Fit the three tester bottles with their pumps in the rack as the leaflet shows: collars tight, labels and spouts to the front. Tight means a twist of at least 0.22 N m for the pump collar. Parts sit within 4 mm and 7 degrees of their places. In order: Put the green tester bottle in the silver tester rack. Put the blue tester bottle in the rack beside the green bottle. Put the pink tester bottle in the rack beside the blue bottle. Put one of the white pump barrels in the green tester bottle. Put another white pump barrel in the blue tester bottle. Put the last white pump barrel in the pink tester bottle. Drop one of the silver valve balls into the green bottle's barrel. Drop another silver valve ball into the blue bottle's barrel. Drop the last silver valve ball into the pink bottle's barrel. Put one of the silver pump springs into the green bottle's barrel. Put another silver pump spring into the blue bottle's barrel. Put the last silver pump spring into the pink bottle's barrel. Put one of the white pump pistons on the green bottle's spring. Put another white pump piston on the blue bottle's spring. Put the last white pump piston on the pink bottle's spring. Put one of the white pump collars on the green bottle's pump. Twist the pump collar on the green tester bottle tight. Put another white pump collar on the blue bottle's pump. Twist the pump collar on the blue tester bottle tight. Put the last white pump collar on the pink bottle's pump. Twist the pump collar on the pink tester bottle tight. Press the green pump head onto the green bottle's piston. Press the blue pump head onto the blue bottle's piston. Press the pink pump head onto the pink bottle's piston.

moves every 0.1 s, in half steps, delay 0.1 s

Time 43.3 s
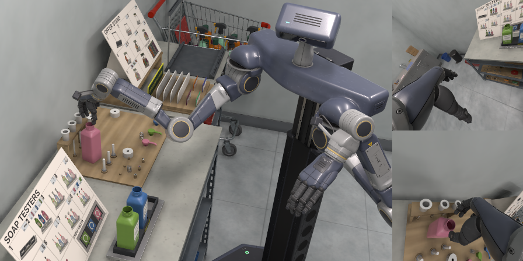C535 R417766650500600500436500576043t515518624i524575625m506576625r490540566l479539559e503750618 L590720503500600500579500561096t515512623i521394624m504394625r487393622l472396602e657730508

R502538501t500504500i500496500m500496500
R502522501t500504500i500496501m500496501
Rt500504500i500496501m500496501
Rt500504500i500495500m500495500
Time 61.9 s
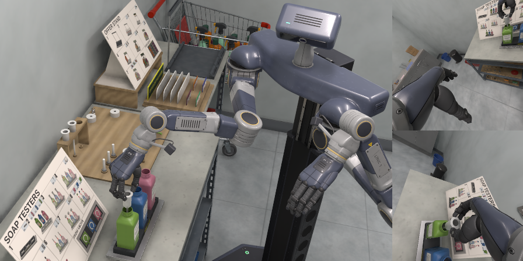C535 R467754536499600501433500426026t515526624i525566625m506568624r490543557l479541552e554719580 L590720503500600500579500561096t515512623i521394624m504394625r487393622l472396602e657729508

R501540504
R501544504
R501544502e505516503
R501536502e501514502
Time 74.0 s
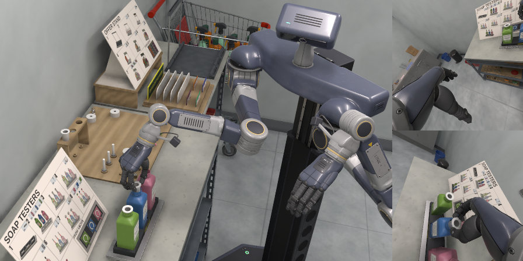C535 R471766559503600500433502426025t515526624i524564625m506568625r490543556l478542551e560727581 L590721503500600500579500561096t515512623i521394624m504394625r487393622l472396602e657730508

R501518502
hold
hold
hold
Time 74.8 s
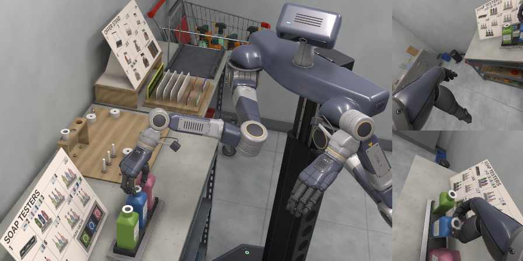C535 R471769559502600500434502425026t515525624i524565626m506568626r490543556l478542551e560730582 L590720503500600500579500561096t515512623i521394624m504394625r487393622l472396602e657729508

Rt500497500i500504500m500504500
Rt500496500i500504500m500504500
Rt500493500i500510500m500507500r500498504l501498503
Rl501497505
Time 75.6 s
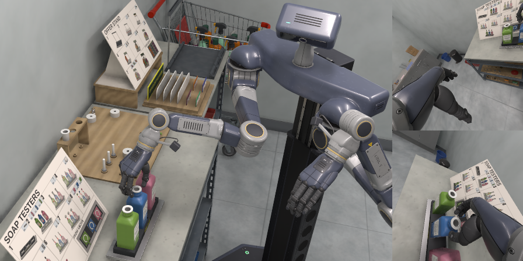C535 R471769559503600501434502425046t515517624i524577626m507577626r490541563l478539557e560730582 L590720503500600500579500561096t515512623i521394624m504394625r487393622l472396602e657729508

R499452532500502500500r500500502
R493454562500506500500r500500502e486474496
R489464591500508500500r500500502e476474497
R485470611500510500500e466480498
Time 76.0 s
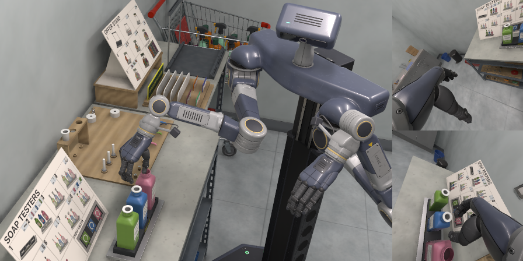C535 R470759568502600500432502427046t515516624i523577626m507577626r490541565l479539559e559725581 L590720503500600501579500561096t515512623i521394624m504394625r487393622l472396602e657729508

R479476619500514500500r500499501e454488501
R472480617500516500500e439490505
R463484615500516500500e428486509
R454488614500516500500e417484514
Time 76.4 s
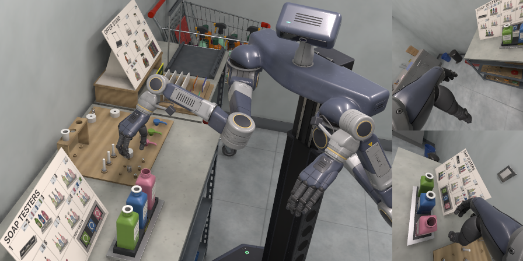C535 R465754594502600500424501435046t515516624i523577626m507577626r490540566l479539559e549722581 L590720503500600500579500561096t515512623i521394624m504394625r487393622l472396602e657729508

R442490607500518500500e412484520
R431492600501520502500e405486532
R420492590501520502500e406490540
R409496581501518502500e411490545
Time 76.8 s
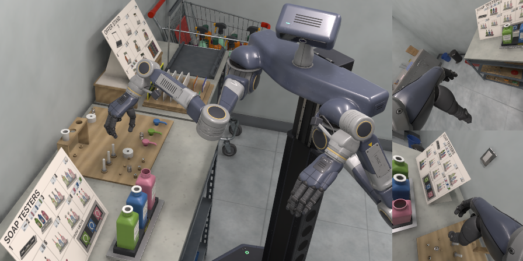C535 R451752616501600499416501446046t515516624i523577626m507577626r490540566l479539559e529718586 L590720503500600501579500561096t515512623i521394624m504394625r487393622l472396602e657730508

R401500569501518502500e415492552
R396500556501518502500e426498553
R390504545501518502500e430500558
R386508538501516502500e433496564
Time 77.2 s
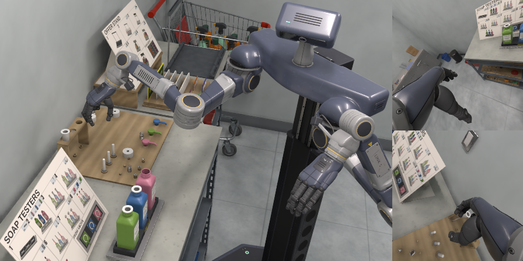C535 R428752630501600500409501458046t515516624i523577626m507577626r490540566l479539559e510716597 L590720503500600500579500561096t515512623i521394624m504394625r487393622l472396602e657730508

R390512528501514504500
R398516522499512504500
R415522515499508502500
R436526509499506502500
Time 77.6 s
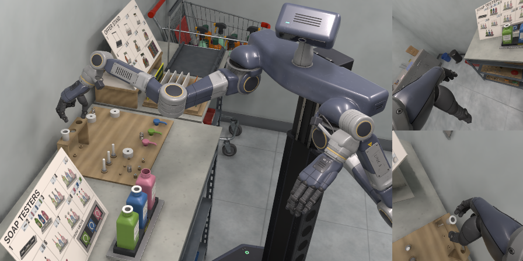C535 R404756637501600500406501467046t515516624i523577626m507577626r490540566l479539559e496716612 L590720503500600500579500561096t515512623i521394624m504394625r487393622l472396602e657730508

R459530504
R483530499501502504500
R499522496
R503508497
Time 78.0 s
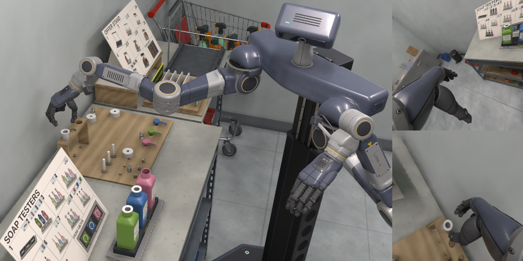C535 R397762638500600500405500469046t515516624i523577626m507577626r490540566l479539559e491719620 L590720503500600500579500561096t515512623i521394624m504394625r487393622l472396602e657730508

hold
hold
hold
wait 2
R504500499
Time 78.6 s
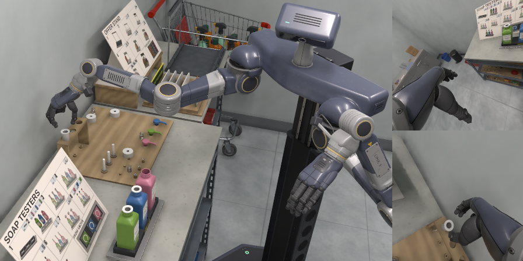C535 R397763637500600500405500469046t515516624i523577626m507577626r490540566l479539559e492720620 L590720503500600500579500561096t515512623i521394624m504394625r487393622l472396602e657730508

hold
hold
R501502502t500501500i500499500m500499500
R501520504t500505500i500495500m500494500
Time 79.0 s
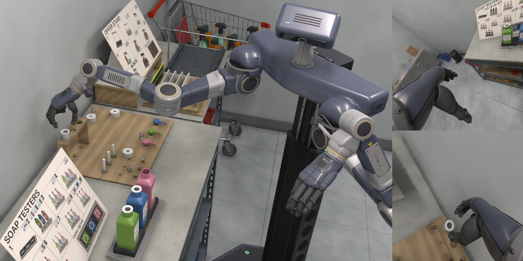C535 R397763637500600500405500469046t515516624i523577626m507577626r490540566l479539559e492720619 L590720503500600500579500561096t515512623i521394624m504394625r487393622l472396602e657730508

R503540503498500499500e502514501
R502540501t500505500i500495500m500494500
R502530501500500500500t500504500i500495500m500494500
R502516501t500504500i500495500m500494500
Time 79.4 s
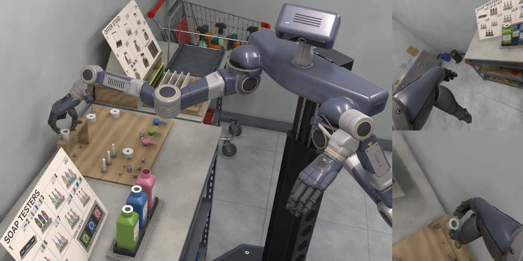C535 R397770637500600499405500469034t515522624i523571626m506571626r490540566l479539559e492722620 L590720503500600500579500561096t515512623i521394624m504394625r487393622l472396602e657730508

R502504501t500504500i500494500m500494500
Rt500499500i500494500m500499500
Ri500497500m500500499
Rt500506499i500498499m500496498
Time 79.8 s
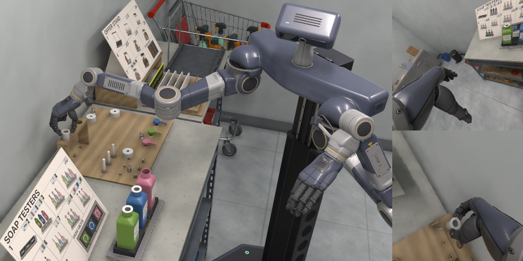C535 R397772637500600500405500469029t515522625i524566626m507567626r490540566l479539559e492724620 L590720503500600500579500561096t515512623i521394624m504394625r487393622l472396602e657730508

Rt501511498i499497499m500494498r500500497l500500498
Rt501509498i500498499m500495499l501500497
Ri500497499r500500497
Rr500500497l501501497
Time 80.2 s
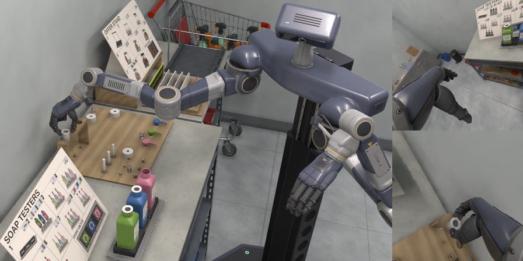C535 R397772637500600500405500470027t515524624i524566626m507566626r490540563l479539557e492724620 L590720503500600500579500561096t515512623i521394624m504394625r487393622l472396602e657730508

Rt500507499r500500497
R502492501r500500497l500500498
R502464501r500501498l500500498
R502432501
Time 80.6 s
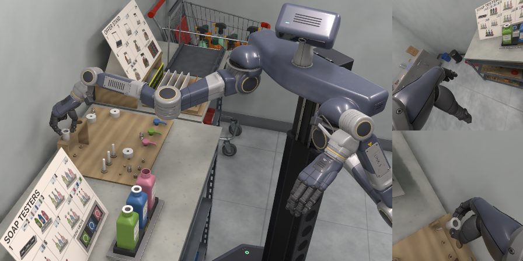C535 R397770637500600500405500470027t515524624i524565625m507566626r490540560l479539554e492724620 L590720503500600500579500561096t515512623i521394624m504394625r487393622l472396602e657730508

R502404501
R501390502t501508499r499501498l500501499e493440511 Le498502499
R501394502e492442515
R503406503e492448517
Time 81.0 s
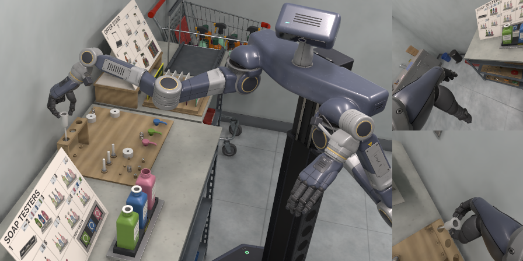C535 R397749637500600500405500469027t515524624i524565625m507566626r490541558l479540553e491714620 L590720503500600500579500561096t515512623i521394624m504394625r487393622l472396602e657730508

R508424500
R516436491500498500500
R542444473500496500500
R570448454500492500500
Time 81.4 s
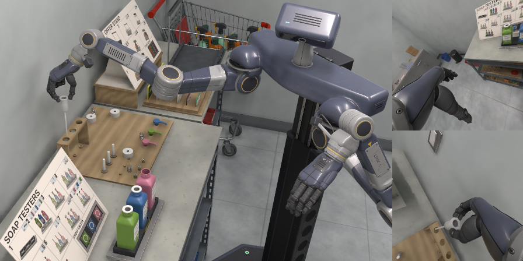C535 R400733635500600500405500469027t515524625i524565625m507566626r490541558l478541552e491705621 L589720503500600500579500561096t515512623i521394624m504394625r487393622l472396602e657730508

R587456441500490500500e556484423
R594464437500488500500t501509498i499497499m499494498r500501499l500501499
R598470436499488498500t501510498i499496499
R598476436499486498500t501511498r500501499
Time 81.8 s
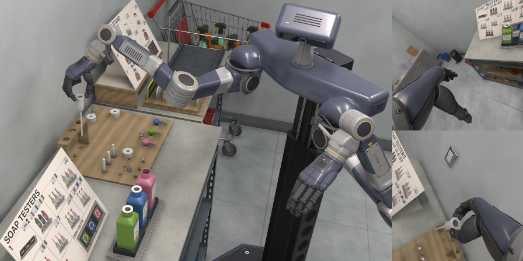C535 R419724622499600500408499461027t516524625i524565625m506566626r490542557l478541552e503702606 L590720503500600500579500561096t515512623i521394624m504394625r487393622l472396602e657730508

R598480436499484498500r500501499e574496441
R598484436501484498500e580496445
R600486435501486498500t500510498e581502451
R599488433499486498500e583508457
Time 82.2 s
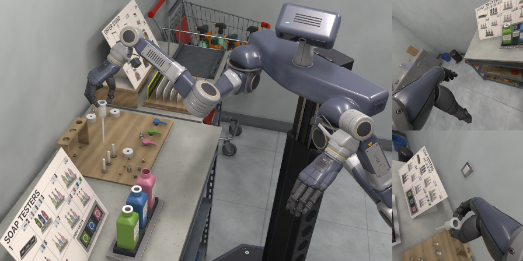C535 R440719607499600500413499452026t516524625i524565625m506566626r490543556l478542551e519701592 L590720503500600500579500561096t515512623i521394624m504394625r487393622l472396602e657730508

R599492433499486498500e587512462
R598498436499486498500e588516468
R593504441501488498500e588520474
R586510445502490499500e584524481
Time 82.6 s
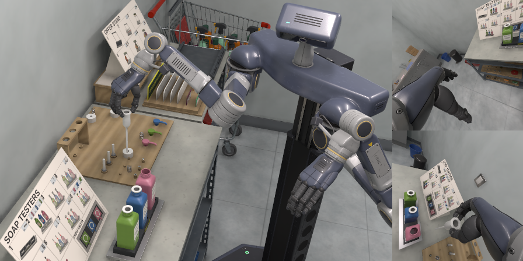C535 R462718592500600499418499443026t516524625i524565625m506566626r490543556l478542551e539703583 L590720503500600500579500561096t515512623i521394624m504394625r487393622l472396602e657730508

R568520455500492500500
R551526468
R528530483499498498500
R510528497
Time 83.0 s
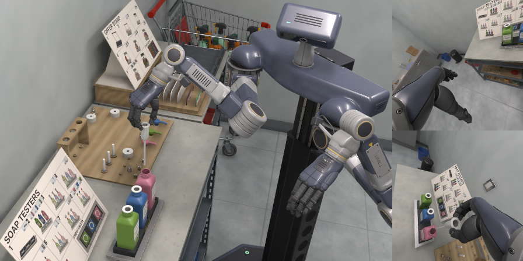C535 R476723583499600500421499439026t516524625i524565625m506566626r490543556l478542551e555710580 L590720503500600500579500561096t515512623i521394624m504394625r487393622l472396602e657730508

R501516502
hold
R501500504
hold
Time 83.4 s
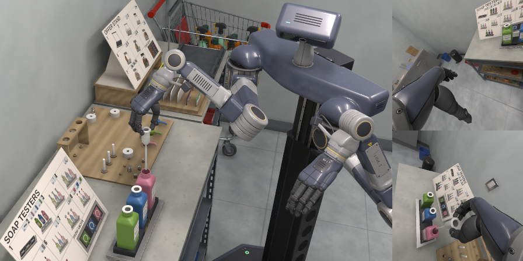C535 R476726582500600500421500439026t516524625i524565625m506566626r490543556l478542551e557713580 L590720503500600500579500561096t515512623i521394624m504394625r487393622l472396602e657730508

hold
hold
R499498504t499510497l500500499
R497498505
hold
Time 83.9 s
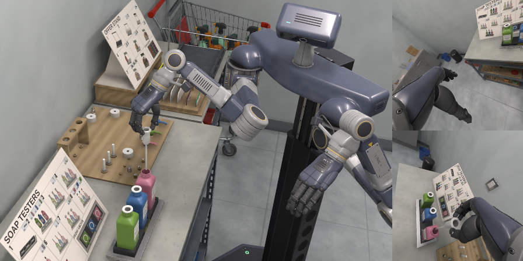C535 R476726582500600500421500439026t515524624i524565625m506566626r490543556l478542551e557713580 L590720503500600500579500561096t515512623i521394624m504394625r487393622l472396602e657730508

R501500504
hold
hold
R501520504502500501500
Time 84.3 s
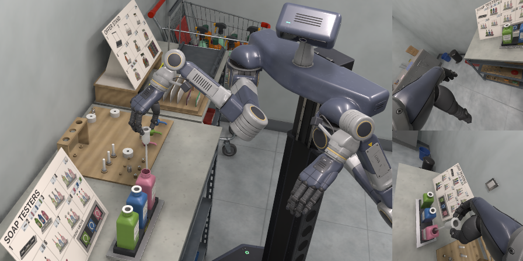C535 R476726583500600500421500439026t514524624i524565625m506566626r490543556l478542551e557713580 L590720503500600500579500561096t515512623i521394624m504394625r487393622l472396602e657730508

R503542503505500503500
R502564501503500503500e521546502
R501578502e522550504
R501582504501500502500e525550507
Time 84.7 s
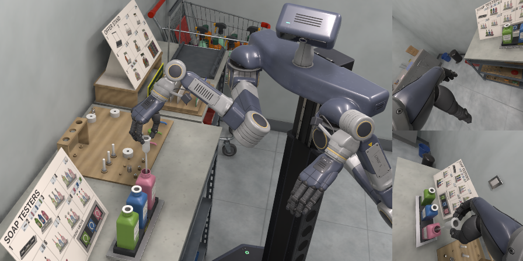C535 R476737582498600502421500439026t514524624i524565625m506566626r490543556l478542551e559719580 L590721503500600500579500561096t515512623i521394624m504394625r487393622l472396602e657730508

R501578504
R501564504
R499552504500500500500
R501544502
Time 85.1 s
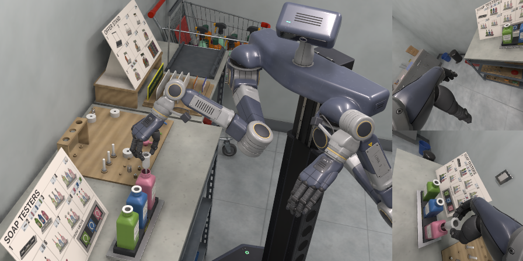C535 R476753583498600503421500439026t514524624i524565625m506566626r490543556l478542551e564730582 L590720503500600500579500561096t515512623i521394624m504394625r487393622l472396602e657730508

R501542502
R501542504e510520505
R501544504e508518506
R501540502t501510498m500493497
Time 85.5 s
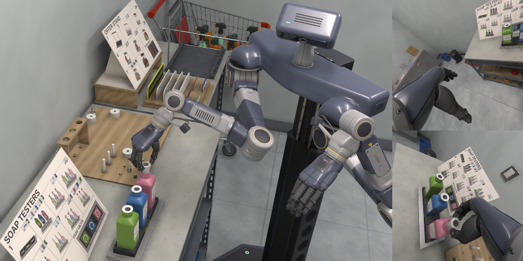C535 R476763583498600503421500439026t514524624i524565625m506566626r490543556l478542551e566736584 L590721503500600500579500561096t515512623i521394624m504394625r487393622l472396602e657730508

R501532502
R501518504
hold
hold
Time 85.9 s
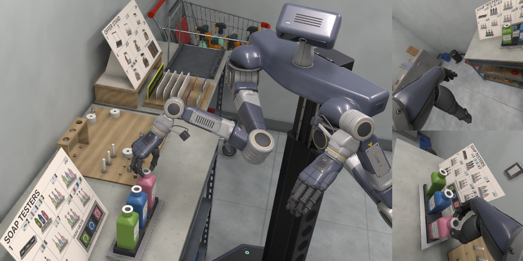C535 R476769582498600503421500439026t515524624i524565625m506565625r490543556l478542551e567740585 L590720503500600500579500561096t515512623i521394624m504394625r487393622l472396602e657730508

R499500504500498500500t501508499i499497500m500495499
R499500502500496500500t500503500i500499500m500498500
Rt500499500i500501500m500501500
Rt500498500i500502500m500502500
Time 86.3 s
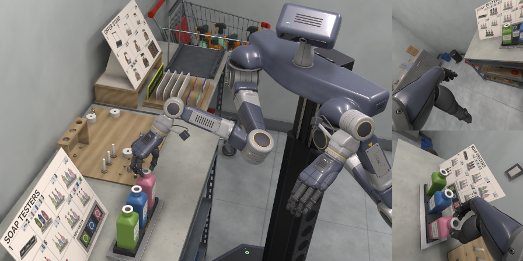C535 R476769582498600503422500438027t515523624i524565626m506566626r490543556l478542551e567740585 L590720503500600500579500561096t515512623i521394624m504394625r487393622l472396602e657730508

R501500504t500497500i500504500m500503500
Rt500496500i500505500m500504500
Rt500494500i500509500m500509500r500499502l501499504
Rt500496500i500508500r500498506l500499503
Rr500499504l501498505
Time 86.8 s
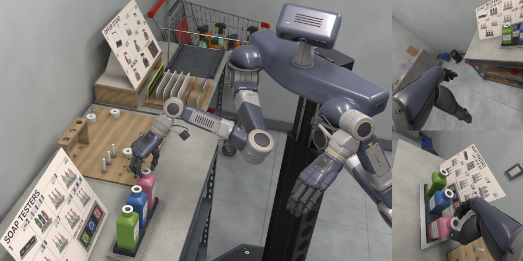C535 R476769583498600503422500437038t515518624i524572626m506572626r490543557l478541551e567740585 L590720503500600500579500561096t515512623i521394624m504394625r487393622l472396602e657730508

Rl500499503
R501492504t500502500i500498500m500498500r500499505l501499505
R502472506t500507499i500497499m500497499
R498458515t500505500i500495500m500495500r500499504
